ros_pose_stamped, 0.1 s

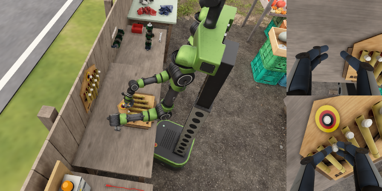R 446 165 880, -2 -7 -100, -24 -97 7, 9, tips 0 -13 145, 12 14 146, -12 12 145. L 416 398 911, 0 0 -100, 27 -96 0, 30, tips 0 24 145, 12 -23 147, -12 -23 147. Base. Camera -8 969 2225, 23 -57 -79, -90 -43 4
right_pose: {position: {x: 0.4463, y: 0.1651, z: 0.8797}, orientation: {x: 0.992, y: -0.123, z: -0.006, w: 0.035}}
right_gripper: {position: 0.0086}
right_thumb: {thumb_x: 0.0000, thumb_y: -0.0126, thumb_z: 0.1448}
right_index: {index_x: 0.0115, index_y: 0.0144, index_z: 0.1462}
right_middle: {middle_x: -0.0115, middle_y: 0.0117, middle_z: 0.1453}
left_pose: {position: {x: 0.4160, y: 0.3975, z: 0.9110}, orientation: {x: -0.990, y: -0.138, z: -0.001, w: 0.001}}
left_gripper: {position: 0.0300}
left_thumb: {thumb_x: 0.0000, thumb_y: 0.0240, thumb_z: 0.1449}
left_index: {index_x: 0.0115, index_y: -0.0230, index_z: 0.1468}
left_middle: {middle_x: -0.0115, middle_y: -0.0232, middle_z: 0.1466}
base: {forward: 0.0000, left: 0.0000, turn_left: 0.000}

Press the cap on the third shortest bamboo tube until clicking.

right_pose: {position: {x: 0.4466, y: 0.1664, z: 0.8769}, orientation: {x: 0.992, y: -0.123, z: -0.006, w: 0.033}}
right_gripper: {position: 0.0000}
right_thumb: {thumb_x: 0.0000, thumb_y: -0.0047, thumb_z: 0.1418}
right_index: {index_x: 0.0115, index_y: 0.0054, index_z: 0.1430}
right_middle: {middle_x: -0.0115, middle_y: 0.0060, middle_z: 0.1433}
left_pose: {position: {x: 0.4154, y: 0.3994, z: 0.9116}, orientation: {x: -0.990, y: -0.138, z: -0.001, w: 0.004}}
left_gripper: {position: 0.0309}
left_thumb: {thumb_x: 0.0000, thumb_y: 0.0241, thumb_z: 0.1449}
left_index: {index_x: 0.0115, index_y: -0.0234, index_z: 0.1469}
left_middle: {middle_x: -0.0115, middle_y: -0.0231, middle_z: 0.1462}
base: {forward: 0.0000, left: -0.0001, turn_left: 0.000}
